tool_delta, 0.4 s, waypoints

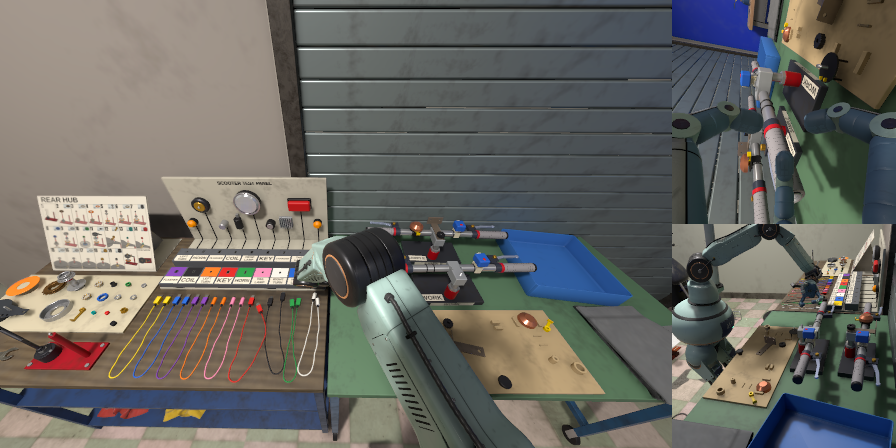R 155 603 427, 97 25 4, -25 92 30, 41, tips 0 -29 133, 25 14 133, -24 15 133. Base. Camera 740, 0 64 77, 100 0 0

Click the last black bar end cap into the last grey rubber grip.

R547471565471513535499t500501499i501500501m500500500 B500500500
